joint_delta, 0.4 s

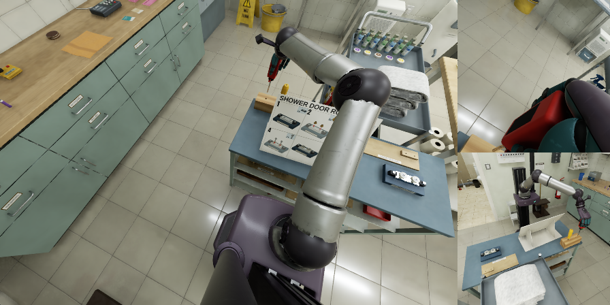R joints -5 59 40 54 120 -46 -130, 750 256 1027, 1 5 -100, 100 2 1, 35, tips 22 22 124, 21 73 125, 4 72 125, -12 66 121, -28 69 110. Torso joints 715. Base. Camera 1 179 1579, 40 17 -90, 39 -92 0

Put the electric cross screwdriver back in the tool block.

R502508498507493513505485t500528491i500484496m500492497r501499500l500500500 B500500500
